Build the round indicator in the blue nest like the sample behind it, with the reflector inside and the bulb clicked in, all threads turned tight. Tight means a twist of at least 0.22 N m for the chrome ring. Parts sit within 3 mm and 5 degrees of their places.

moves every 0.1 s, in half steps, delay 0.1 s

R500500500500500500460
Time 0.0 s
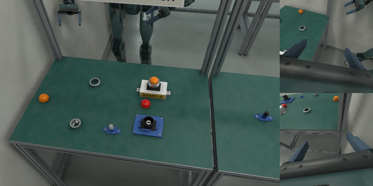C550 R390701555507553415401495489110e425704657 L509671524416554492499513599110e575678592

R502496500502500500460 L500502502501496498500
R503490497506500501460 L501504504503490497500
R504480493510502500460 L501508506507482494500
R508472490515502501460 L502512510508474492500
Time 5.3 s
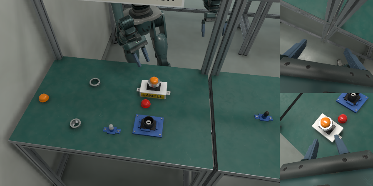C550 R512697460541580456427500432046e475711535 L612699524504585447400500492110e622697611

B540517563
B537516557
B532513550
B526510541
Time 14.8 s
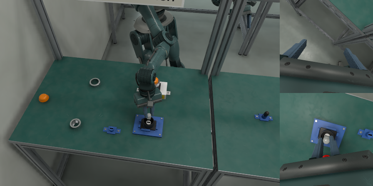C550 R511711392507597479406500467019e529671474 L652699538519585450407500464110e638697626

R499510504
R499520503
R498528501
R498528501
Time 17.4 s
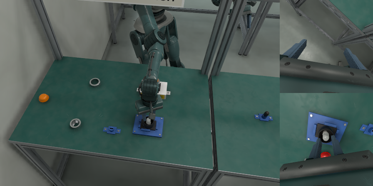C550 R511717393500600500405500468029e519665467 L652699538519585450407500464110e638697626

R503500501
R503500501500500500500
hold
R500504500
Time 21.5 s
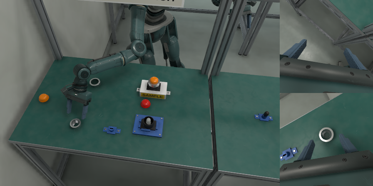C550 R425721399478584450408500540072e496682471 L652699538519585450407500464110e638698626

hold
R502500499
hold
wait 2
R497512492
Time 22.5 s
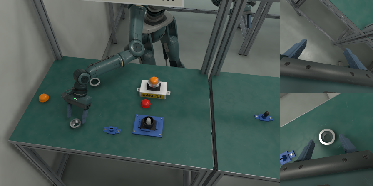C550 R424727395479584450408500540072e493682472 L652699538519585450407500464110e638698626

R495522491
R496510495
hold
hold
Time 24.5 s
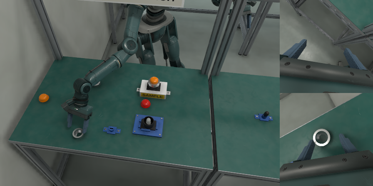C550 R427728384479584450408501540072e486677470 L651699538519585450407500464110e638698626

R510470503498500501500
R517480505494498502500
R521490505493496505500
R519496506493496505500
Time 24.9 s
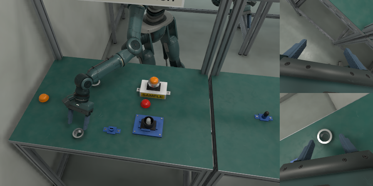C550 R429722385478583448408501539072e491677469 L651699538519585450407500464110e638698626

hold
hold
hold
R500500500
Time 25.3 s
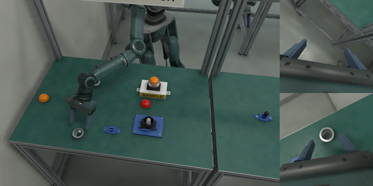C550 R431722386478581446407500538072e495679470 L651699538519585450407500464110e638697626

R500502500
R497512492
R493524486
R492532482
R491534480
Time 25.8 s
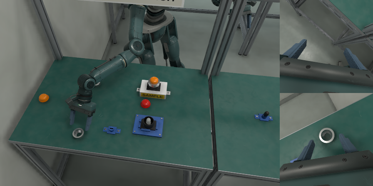C550 R430725384478581446407500538072e491678470 L652699538519585450407500464110e638698626

R493528481
R495520487
R498510494
hold
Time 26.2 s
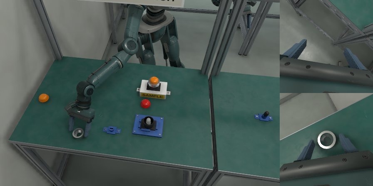C550 R429730380478581446407500538072e486677470 L651699538519585450407500464110e638698626

hold
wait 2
R500500500500498500476
hold
hold
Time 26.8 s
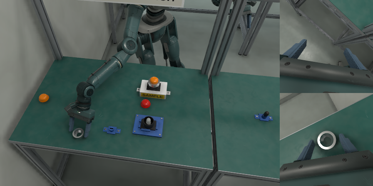C550 R429731380478581446407500537069e485677470 L652699538519585450407500464110e638698626

hold
hold
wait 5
R499498498
hold
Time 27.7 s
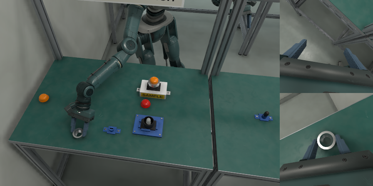C550 R429731380478581446407500537051e485677470 L652699538519585450407500464110e638698626

R500488500
R501470502
R511448502
R527428505500496500500
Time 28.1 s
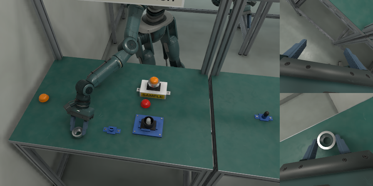C550 R429726380478581446407500537051e486676469 L651699538519585450407500464110e638698626

R552432509500492500500
R579452515500488500500
R600476518500486500500
R605492521500484500500
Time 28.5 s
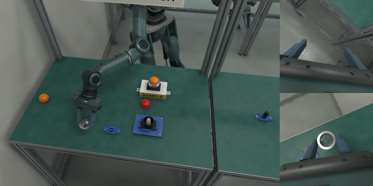C550 R442713383482581444405500531051e500676468 L652699538519585450407500464110e638697626

R607498522500482500500
R605500523500482500500
R607500522502484499500e571518535
R605500521502484499500
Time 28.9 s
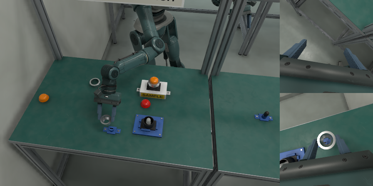C550 R465713388489581442402500518051e519680474 L652699538519585450407500464110e638697626

R605498521500484500500
R605498523500484500500
R603498523500484500500
R598500521500484500500
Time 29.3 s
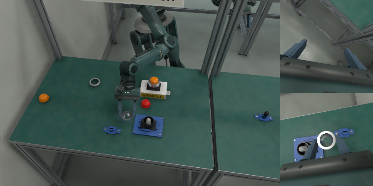C550 R489712393496581441400500506051e534683482 L652699538519585450407500464110e638697626

R582500518502486499500
R562500513501490497500
R536498506499494498500
R516498503
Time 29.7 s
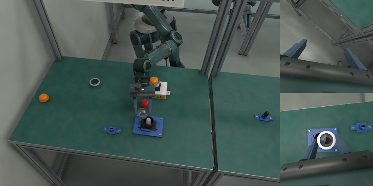C550 R505712396502581441400500497051e544682491 L652699538519585450407500464110e638698626

hold
hold
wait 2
R511502490
R523504481501500502500
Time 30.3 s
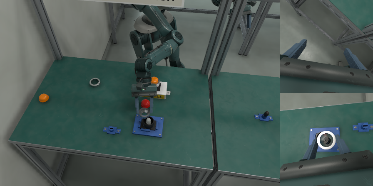C550 R507712396502581441400501497051e545682491 L651699538519585450407500464110e638698626

R523510481
R518518485
R510524492
R504526499
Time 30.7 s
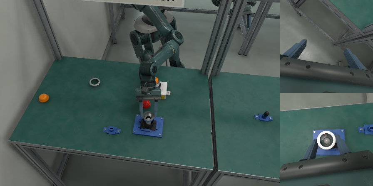C550 R511715392501581441400499497051e545682490 L652699538519585450407500464110e638698626

R500524500
R500520500
R500520500
R500522500e491514505
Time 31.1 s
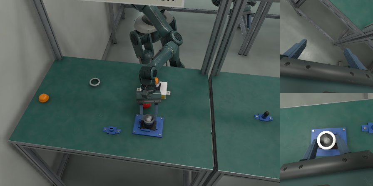C550 R511720392501581441400499497051e544684491 L652699538519585450407500464110e638698626

R500514500
hold
R500500500
hold
R500500500502500499511
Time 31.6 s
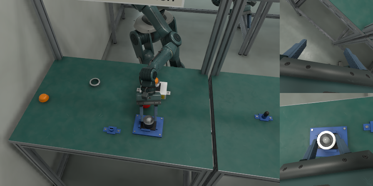C550 R511722392501581441400500497051e543686492 L652699538519585450407500464110e638697626

hold
hold
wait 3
R500498500
R500480500
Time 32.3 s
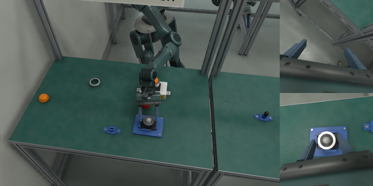C550 R511722392502581442400500497062e543685491 L652699538519585450407500464110e638697626

R492462503500502500500
R466456512500506500500
R435462520500510500500
R412482528500514500500
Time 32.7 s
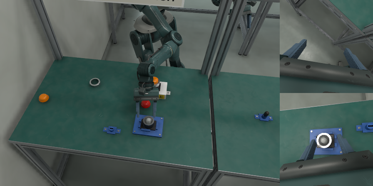C550 R504714395499581442400500501062e543683490 L652699538519585450407500464110e638697626

R401500532502518499500
R397508534503518501500
R397508534502518499500
R397508534500518500500
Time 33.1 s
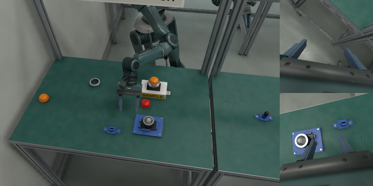C550 R485714401493582443401500512062e539685487 L652699538519585450407500464110e638697626

R398506535500518500500e457518485
R398506535502518499500
R397506534502518499500
R399508533502516499500
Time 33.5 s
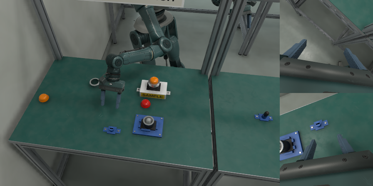C550 R459716410485582445404501527062e527688483 L651699538519585450407500464110e638697626

R398508535500518500500
R398508535501518502500
R398508535503518501500e438508486
R400506535502518499500e434506487
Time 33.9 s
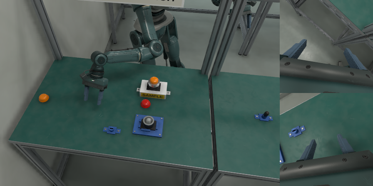C550 R437718417478583449408500540062e514689479 L652699538519585450407500464110e638697626

R398506535502518499500e432502488
R398508535500518500500
R400508535500516500500
R400506535502516499500
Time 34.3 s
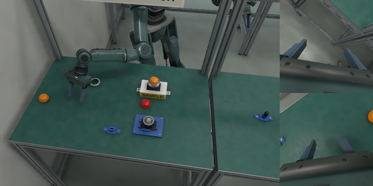C550 R415719425472583452414501551062e499689476 L652699538519585450407500464110e638697626

R398506535502518499500
R399508537500518500500
R401508537501518502500e424492507
R402506536503518501500e424490512
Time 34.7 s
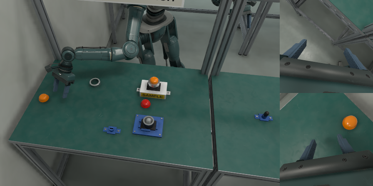C550 R395721432467584456421501561062e487687475 L652699538519585450407500465110e638697626

R409504532502516499500
R430504524500512500500
R453502516500508500500
R478500510
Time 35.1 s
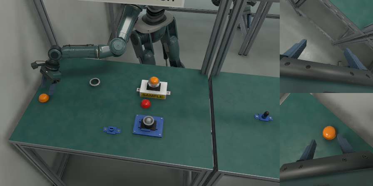C550 R377722438463584461428500569062e470683478 L651699538519585450407500464110e638697626

hold
R500502500
hold
R500500500
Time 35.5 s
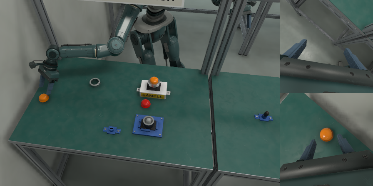C550 R376722439463584461428500570062e469682478 L652699538519585450407500464110e638697626

R500502500
R495512493
R490524489
R486532484
R485536482
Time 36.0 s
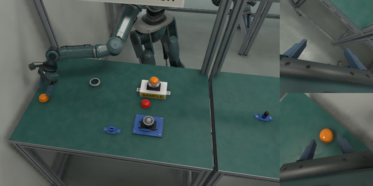C550 R375725437463584461428500570062e468682479 L652699538519585450407500464110e638697626

R487530486
R490520489
hold
hold
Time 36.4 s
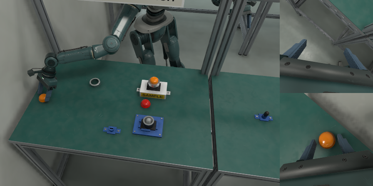C550 R372731434463584461428500570062e463681481 L651699538519585450407500464110e638697626

R502500499
hold
R500502500500500500475
hold
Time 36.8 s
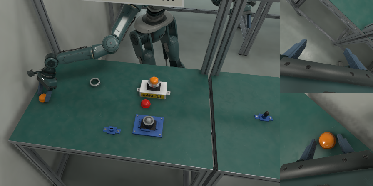C550 R372731434463584461428500570062e463682481 L652699538519585450407500464110e638697626

hold
hold
hold
hold
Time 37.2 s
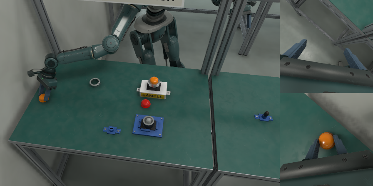C550 R372731434463584461428500570041e463682481 L652699538519585450407500464110e638697626

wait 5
R500498500
R500494500
R500478500
R504460499
R519438493500498500500
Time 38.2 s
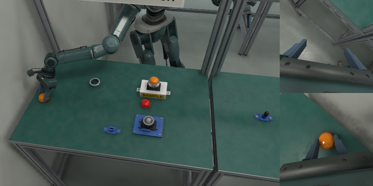C550 R372729434463584461428500570041e463681480 L651699538519585450407500464110e638697626

R540428488500494500500
R567442481500490500500
R591466475500486500500e571522484
R602488471500482500500
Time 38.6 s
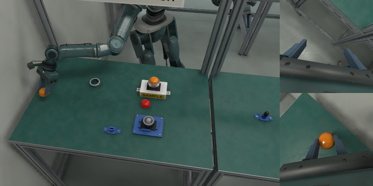C550 R383715431464584459425500566041e476682475 L652699538519585450407500464110e638697626

R604498470500482500500
R604500470499482498500
R606500470499482498500
R606500470500484500500e575518508
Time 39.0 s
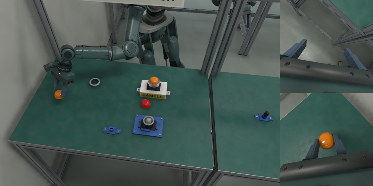C550 R403714425469584455417500557041e489685474 L652699538519585450407500464110e638697626

R605500472502484499500
R605500472500482500500
R607500471500482500500
R604500470500482500500
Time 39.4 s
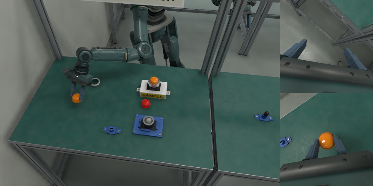C550 R426714419475584452411500545041e505688476 L651699538519585450407500464110e638697626

R604500470499484498500e562504519
R605500472499484498500e558504522
R607500471500482500500e558500522
R605498472500482500500e556496521
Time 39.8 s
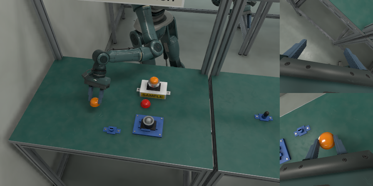C550 R452713412483584449405500532041e523689481 L651699538519585450407500464110e638697626

R605498472500484500500e552494522
R605500472500484500500e548494523
R605500472500482500500e545492520
R605500472500482500500e541490520
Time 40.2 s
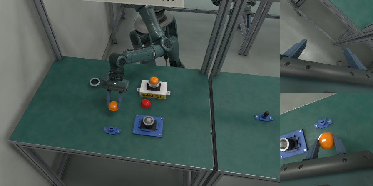C550 R472713407488584447402500521041e532688485 L652699538519585450407500464110e638697626

R605498472499484498500e536490519
R601498473499484498500
R593500476500484500500
R574500481500488500500
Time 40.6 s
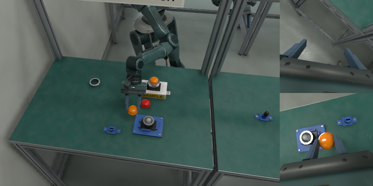C550 R495713401495584446400500509041e540686489 L652699538519585450407500464110e638697626

R551500489500492500500
R525500493500496500500
hold
hold
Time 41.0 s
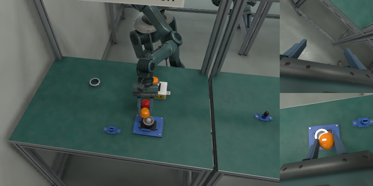C550 R507713398499584446400500502041e543684491 L652699538519585450407500464110e638697626

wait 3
R498500501
hold
R498500501
hold
hold
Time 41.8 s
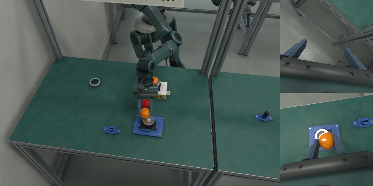C550 R506713397499584446400500502041e543684491 L652699538519585450407500464110e638697626

hold
R511500490489500500500
R520502478477500500500
R521510476473500501500
R516516480475500500500
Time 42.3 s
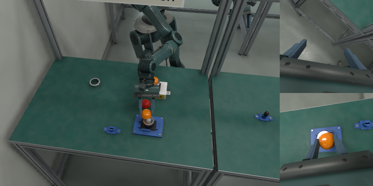C550 R509713395499579439400500502041e544685493 L652699538519585450407500464110e638697626

R509520489483500500500
R503522497
R500516500
R501508502
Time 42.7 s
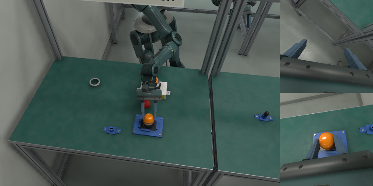C550 R511717392499571430400500502041e545690498 L652699538519585450407500464110e638697626

R499502504
R499500504503500501500
R500502500511500500500
R501504496521500499500
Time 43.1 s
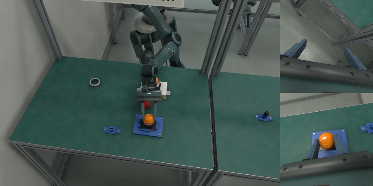C550 R511718393498572431400500502041e544689497 L652699538519585450407500464110e638697626

R499508496527500499500
R499510496527500499500
R499506498517500500500
hold
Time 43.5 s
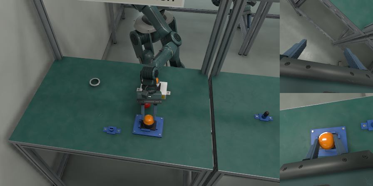C550 R511720392499584445400500502041e542684490 L652699538519585450407500464110e638697626

hold
R500500500500500500537
hold
hold
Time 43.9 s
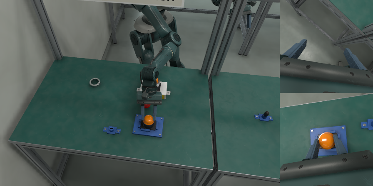C550 R511720392499584446400500502047e542684490 L652699538519585450407500464110e638697626

hold
hold
hold
hold
